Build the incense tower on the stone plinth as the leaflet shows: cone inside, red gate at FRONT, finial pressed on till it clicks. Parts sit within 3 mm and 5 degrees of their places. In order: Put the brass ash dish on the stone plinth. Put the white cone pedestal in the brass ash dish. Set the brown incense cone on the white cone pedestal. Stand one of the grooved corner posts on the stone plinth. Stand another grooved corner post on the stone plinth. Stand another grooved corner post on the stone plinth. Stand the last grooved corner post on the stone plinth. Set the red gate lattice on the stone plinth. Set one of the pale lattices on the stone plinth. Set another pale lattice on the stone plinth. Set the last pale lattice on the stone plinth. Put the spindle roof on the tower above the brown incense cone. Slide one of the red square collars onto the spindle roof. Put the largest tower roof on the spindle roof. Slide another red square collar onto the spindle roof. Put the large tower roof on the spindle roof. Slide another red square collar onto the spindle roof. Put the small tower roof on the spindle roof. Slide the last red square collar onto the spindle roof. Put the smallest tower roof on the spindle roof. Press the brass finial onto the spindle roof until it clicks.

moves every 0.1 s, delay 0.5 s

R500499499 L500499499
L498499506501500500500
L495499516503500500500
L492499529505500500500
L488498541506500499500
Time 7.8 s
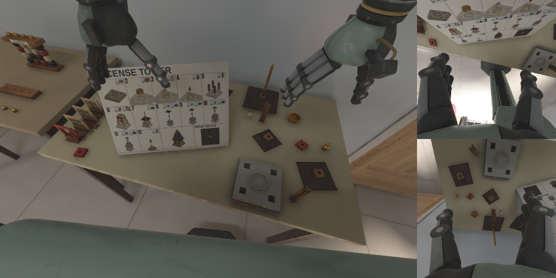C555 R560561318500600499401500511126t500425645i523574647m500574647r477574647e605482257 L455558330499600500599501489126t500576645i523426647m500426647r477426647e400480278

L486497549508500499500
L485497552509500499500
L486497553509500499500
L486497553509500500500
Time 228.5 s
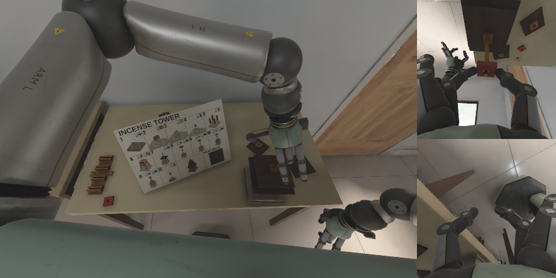C555 R606682269499600499462499407030t500475645i523601631m500523646r477600631e642556229 L557611313538592499503500600033t500526645i523407636m500475647r477407636e457526322

L498523499500500497500
L498520499e500512501
L499517499
L499512499
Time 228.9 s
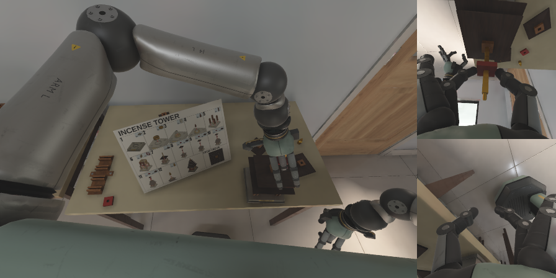C555 R606682269499600499462499407030t500475645i523601631m500523646r477600631e642556229 L557622313541591498503500600033t500526645i523407636m500475647r477407636e456534324

L499508499
hold
hold
hold
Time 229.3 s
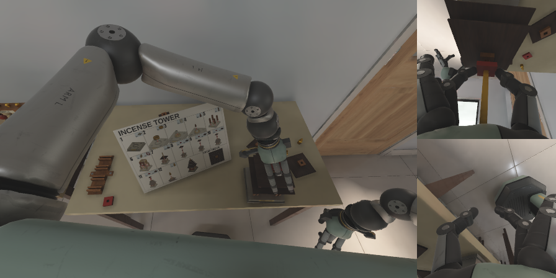C555 R606682269499600499462499407030t500475645i523601631m500523646r477600631e642556229 L556632313544590498504501600033t500526645i523407636m500475647r477407636e455541325

Lt500499500
Lm500501500
Lt500501500m500499500
hold
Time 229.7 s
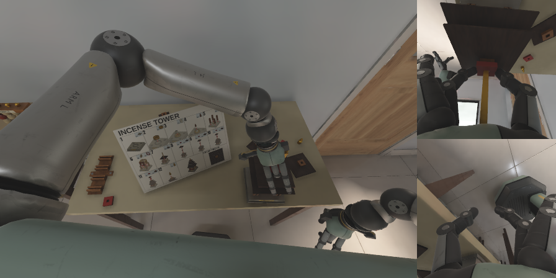C555 R606682269499600499462499407030t500475645i523601631m500523646r477600631e642556229 L557635313544590498504500600033t500526645i523407636m500475647r477407636e456543325

Lt500501500m500499500
Lt500502500m500499500
Lt500503500m500497500
Lt500506500i500497498m500495500r500497498
Li500494496r500494496
Li500493495r500493495
Li500494495r500494495
hold
Lr500498498
Li500497497r500497497
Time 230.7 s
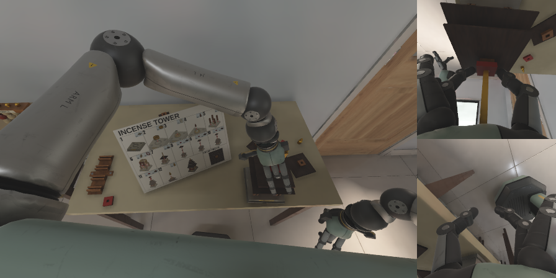C555 R606682269499600499462499407030t500475645i523601631m500523646r477600631e642556229 L557635313544590498504500600042t500530645i523405635m500471647r477406636e456543325

hold
hold
R499495511500497502500t500496500m500504500 L494491499r500496496
R499491525500493504500t500492500m500508500 L489482499r500497497
R499487540500488506500 L483479499500500501500
